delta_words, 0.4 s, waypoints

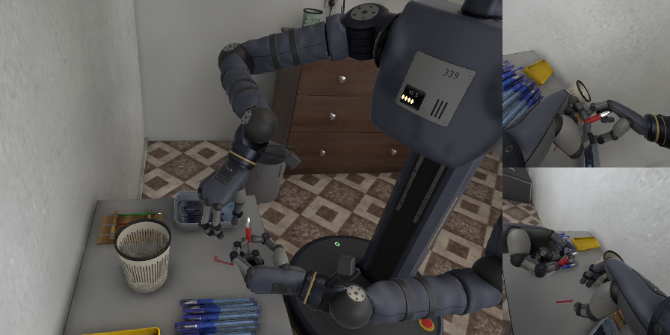R -2 528 524, 4 100 -4, -68 0 -73, 35, tips 15 16 125, 24 65 126, 6 67 125, -10 41 66, -21 39 59. L 41 507 478, -48 -8 87, 88 -8 47, 1, tips 18 -34 107, 19 -55 108, 6 -45 64, -10 -42 57, -22 -41 52. Camera 1263, 6 58 81, 99 -10 0

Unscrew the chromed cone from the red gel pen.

R right 6 up 41 near 6 cw 22 tipright 2 close 22t501518497i499491498m500490498r500500499l500501499 L close 1t501496499i501504498m500500500r500500500l500500500
